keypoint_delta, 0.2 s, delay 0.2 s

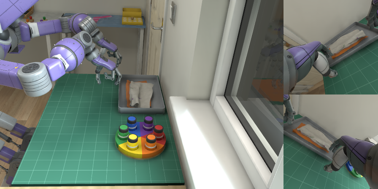R -123 594 1133, 2 100 0, 100 -2 5, 60, tips 15 9 124, 23 85 125, 6 84 125, -10 40 66. L -133 594 1332, 2 100 0, -100 2 -5, 60, tips 15 -10 124, 24 -84 126, 7 -84 125, -10 -40 66. Base. Camera 722, 3 50 87, 100 -5 0

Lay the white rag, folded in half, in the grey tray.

R493495501501499499492501499t500500500i500500500m500500500r500500500 L493494500492500501501502501t500500500i500500500m500500500r500500500 B500500500
